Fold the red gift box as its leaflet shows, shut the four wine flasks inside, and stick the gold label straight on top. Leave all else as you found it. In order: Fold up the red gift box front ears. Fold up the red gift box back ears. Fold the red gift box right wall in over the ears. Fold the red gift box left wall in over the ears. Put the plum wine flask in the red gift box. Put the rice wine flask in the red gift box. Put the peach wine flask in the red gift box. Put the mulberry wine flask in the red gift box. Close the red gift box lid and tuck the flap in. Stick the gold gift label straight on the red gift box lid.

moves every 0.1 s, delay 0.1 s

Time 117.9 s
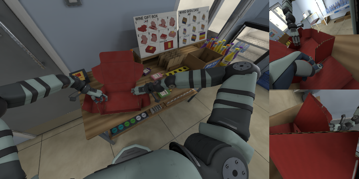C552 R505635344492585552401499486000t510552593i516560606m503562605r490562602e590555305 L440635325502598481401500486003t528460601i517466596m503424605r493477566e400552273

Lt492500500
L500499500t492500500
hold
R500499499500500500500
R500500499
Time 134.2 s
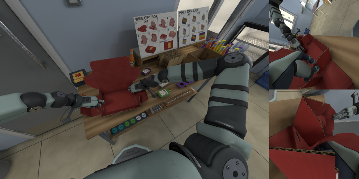C552 R501633349498584555403511480001t518545599i520555605m503562605r490562603e580549310 L441624312493597525404500473010t517460602i517450603m503424605r493478571e385541246

L499505513491500498500
L499507514489500497500
L499509514488500497500
L498510513489500497500
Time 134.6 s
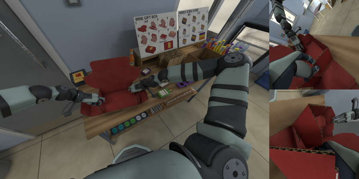C552 R501633349498584555403511480001t518545599i520555605m503562605r490562603e580549310 L440626317497599512404501474010t516459601i517450603m503424605r493478571e389542254

L498511511490500498500
L498511509491500498500
L498510506493500499500
L498507503
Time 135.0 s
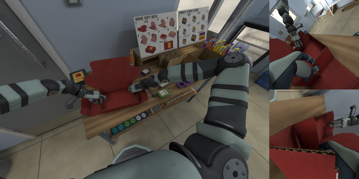C552 R501633349498584555403511480001t518545599i520555605m503562605r490562603e580549310 L440630322501600497404500474009t516459601i517449604m503424605r493478571e393545262

L499503500499500500500
hold
hold
L499506500497500500500
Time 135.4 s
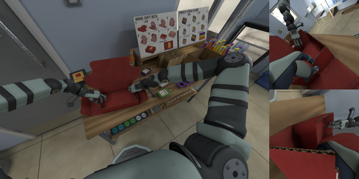C552 R501633349498584555403511480001t518545599i520555605m503562605r490562603e580549310 L439631323502600493404500473009t516458601i517449604m503424605r493478571e394547264

L499509501493500499500
L499509501491500498500
L500508499493501498500
L499507498496500499500t505500501r500498495
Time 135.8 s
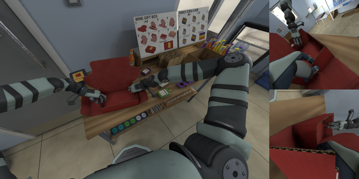C552 R501633349498584555403511480001t518545599i520555605m503562605r490562603e580549310 L439633323505599486404501473009t515458601i517449604m503424605r493479570e395549267

Lt509500501
L499507498498500501500t513499500r500498498
Lt511489495i500514493r500499502
L498506498t504479490i500509495
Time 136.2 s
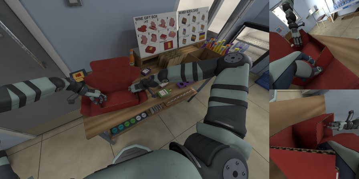C552 R501633350498584555403511480001t518545599i520555605m503562605r490562603e580549310 L439633324506598483404501474014t521467605i517457601m503424605r493477564e396550269

Lt496472484
hold
Lt489488496i497510494
Rt501497501i498482493 Lt484482492
